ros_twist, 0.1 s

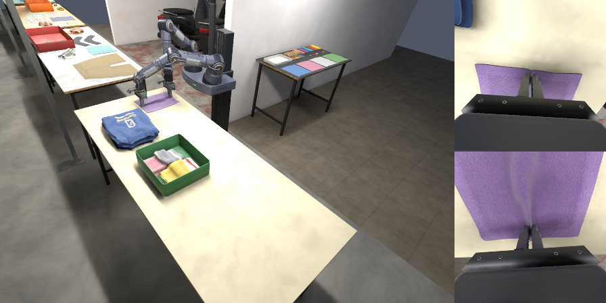R 358 -43 17, 0 0 -100, 9 -100 0, 6. L 609 -20 17, 0 -1 -100, 9 -100 1, 5. Base. Camera 1211 1706 1045, -51 -57 -64, -78 62 8

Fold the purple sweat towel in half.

right_twist: {linear: {x: -0.002, y: -0.002, z: 0.074}, angular: {x: -0.06, y: 0.01, z: 0.00}}
right_gripper: {position: 0.006}
left_twist: {linear: {x: -0.002, y: -0.007, z: 0.073}, angular: {x: -0.09, y: -0.04, z: -0.04}}
left_gripper: {position: 0.000}
cmd_vel: {linear: {x: 0.000, y: 0.000}, angular: {z: 0.00}}
